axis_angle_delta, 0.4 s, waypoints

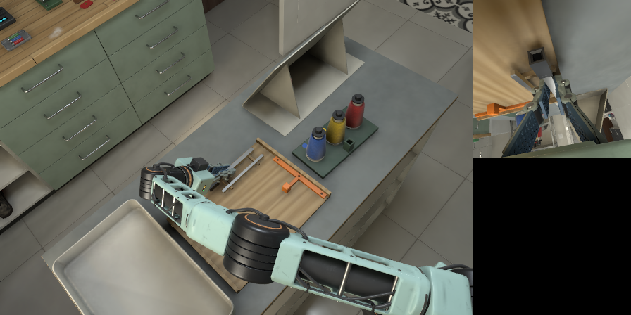R 650 7 32, 1 -71 -70, 100 1 0, 11. Base. Camera 176 304 968, 44 -31 -84, -69 -71 -9

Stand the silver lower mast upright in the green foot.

position: -5.0 -2.4 5.7; rotation: 1.00 -0.02 -0.04 16.2; gripper: 0.0
base: 0.0 0.0 0.0
